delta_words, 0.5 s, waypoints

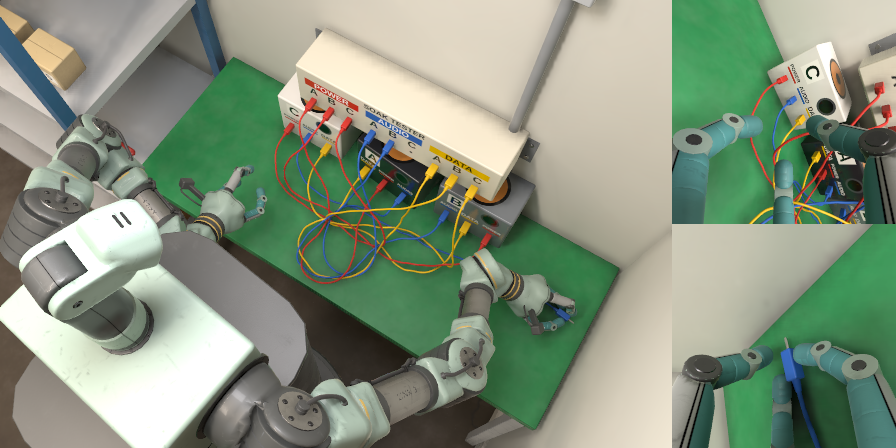R 431 1354 345, 80 57 -19, -56 82 14, 23, tips 0 -20 146, 18 8 146, -18 8 146. L -228 1224 596, 35 46 82, 17 -89 43, 45, tips 0 30 147, 26 -15 146, -26 -16 146. Base. Camera 1372, -3 93 38, 100 3 0

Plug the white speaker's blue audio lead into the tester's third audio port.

R right 1 down 5 near 4 tipnear 1 close 14t500509500i495500501m506499500 L right 0 close 1t500500500i500500500m501500500 B500500500
